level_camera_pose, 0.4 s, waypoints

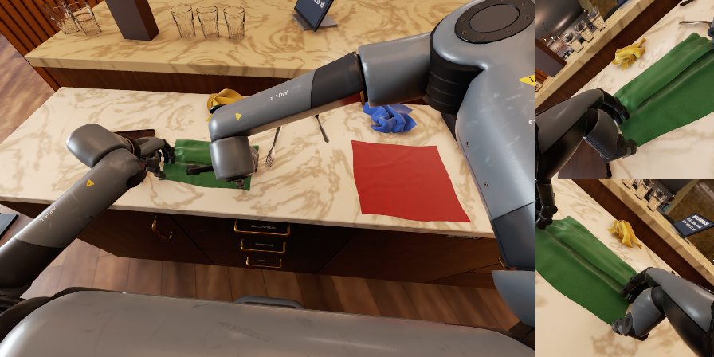R -72 500 348, 0 100 -2, 7 2 100, 40, tips 16 19 123, 26 76 125, 6 76 125, -15 74 121. L -300 500 380, 0 100 -1, -8 -1 -100, 40, tips 17 -19 123, 26 -75 125, 6 -75 125, -15 -74 121. Base. Head 5 56. Camera 529, 0 83 56, 100 0 0
R482625337500600498507502600040t500500500i500500500m500500500r500500500 L425625345500600499492499400040t500500500i500500500m500500500r500500500 B500500500 E500500

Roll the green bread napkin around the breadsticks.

R482625338500600499507501600042t500499500i500501501m500501500r500502500 L425624347500600500492500400042t500501500i500499500m500499501r500498500
